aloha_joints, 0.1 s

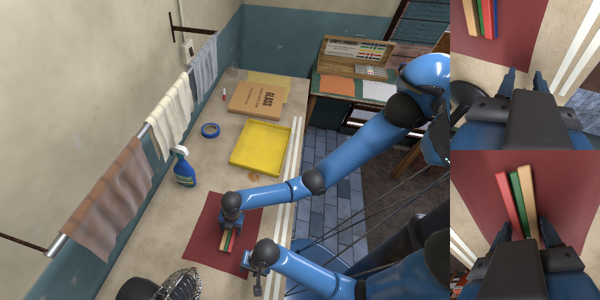R joints -29 29 67 0 -96 -60, 541 40 870, 0 0 -100, 100 -2 0, 62. L joints -5 -4 115 -1 -101 -87, 438 186 897, 17 0 -99, -98 3 -17, 40. Torso joints 736. Base. Camera 449 448 1845, 18 -64 -75, -97 -26 -1
[-0.091, -0.072, 2.015, -0.015, -1.770, -1.511, 0.43, -0.505, 0.503, 1.165, 0.003, -1.667, -1.044, 0.66, 0.736, 0.000, 0.000, 0.000]

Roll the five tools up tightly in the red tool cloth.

[-0.091, -0.072, 2.015, -0.015, -1.770, -1.511, 0.43, -0.504, 0.501, 1.217, 0.003, -1.718, -1.044, 0.66, 0.736, 0.000, 0.000, 0.000]
